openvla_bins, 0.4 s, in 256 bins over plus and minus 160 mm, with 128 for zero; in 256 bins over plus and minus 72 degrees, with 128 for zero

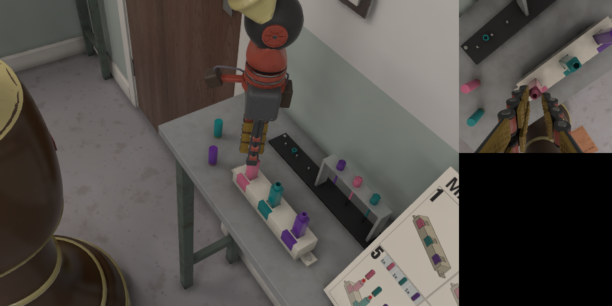R 43 -4 825, -7 65 76, -3 76 -65, 19. Base. Camera 729, 7 -65 -76

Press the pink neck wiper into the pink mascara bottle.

132 115 129 128 128 128 36 128 128 128
